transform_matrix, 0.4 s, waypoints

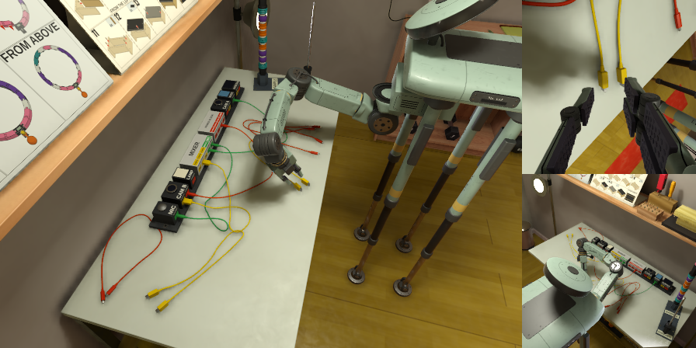R 500 318 91, -27 -39 -88, -51 -71 47, 36. Base. Camera 353 1127 984, 21 -64 -73, -95 -31 -1
matrix: 0.812 -0.515 -0.275 0.500 -0.584 -0.715 -0.385 0.318 0.002 0.473 -0.881 0.091; gripper: 0.036
base: 0.000 0.000 0.000

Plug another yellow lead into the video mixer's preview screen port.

matrix: 0.846 -0.467 -0.258 0.499 -0.534 -0.741 -0.407 0.318 -0.001 0.482 -0.876 0.061
